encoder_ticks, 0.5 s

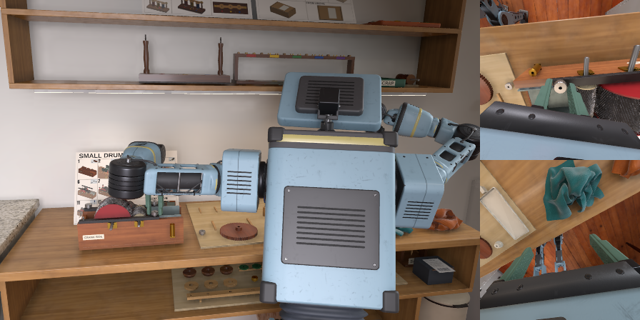R joints 138 49 -85 120 -64 102 -106, 381 -204 280, 0 0 -100, 0 -100 0, 110. L joints 104 125 -80 126 96 -89 0, 200 566 131, 0 0 -100, 1 100 0, 30. Torso joints 434. Base. Camera -1116 146 654, 97 9 -24, 10 -99 2
3618,2605,1084,3408,1322,3209,843,110,3232,3469,1143,3476,3140,1034,2052,30,434,0,0,2048

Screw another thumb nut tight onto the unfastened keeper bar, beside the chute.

3619,2605,1084,3408,1322,3210,844,110,3200,3473,1159,3472,3154,1053,2749,30,434,0,0,2048
